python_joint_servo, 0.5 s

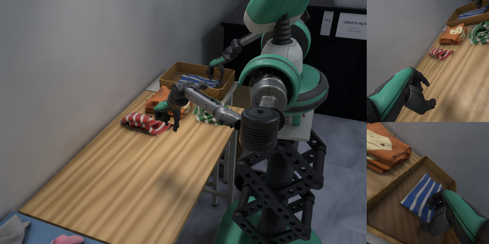R joints 43 100 -71 108 66 -22 30, 408 -479 67, 0 0 -100, 100 -3 0, 38, tips 15 21 124, 21 73 126, 4 73 125, -13 74 122, -28 76 109. L joints 63 103 -59 140 88 -48 11, 364 261 232, 0 0 -100, -86 51 0, 22, tips 15 -21 124, 15 -72 126, 6 -44 74, -10 -40 66, -22 -39 60. Torso joints 280. Base. Camera -95 1291 978, 31 -78 -55, -94 -35 -3
right.servo_j([0.758, 1.741, -1.246, 1.892, 1.153, -0.380, 0.525])
right.gripper.move(0.038)
right.move_thumb(0.015, 0.021, 0.124)
right.move_index(0.021, 0.073, 0.126)
right.move_middle(0.004, 0.073, 0.125)
right.move_ring(-0.013, 0.074, 0.122)
right.move_little(-0.028, 0.076, 0.109)
left.servo_j([1.108, 1.790, -1.031, 2.443, 1.533, -0.846, 0.194])
left.gripper.move(0.022)
left.move_thumb(0.015, -0.021, 0.124)
left.move_index(0.015, -0.072, 0.126)
left.move_middle(0.006, -0.044, 0.074)
left.move_ring(-0.010, -0.040, 0.066)
left.move_little(-0.022, -0.039, 0.060)
torso.move(0.280)
base.move(0.000, 0.000, 0.000)

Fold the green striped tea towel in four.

right.servo_j([0.866, 1.870, -1.184, 2.040, 1.357, -0.508, 0.361])
right.gripper.move(0.020)
right.move_thumb(0.016, 0.037, 0.122)
right.move_index(0.021, 0.063, 0.124)
right.move_middle(0.004, 0.067, 0.125)
right.move_ring(-0.013, 0.070, 0.122)
right.move_little(-0.028, 0.072, 0.109)
left.move_index(0.015, -0.073, 0.126)
left.move_little(-0.021, -0.039, 0.060)
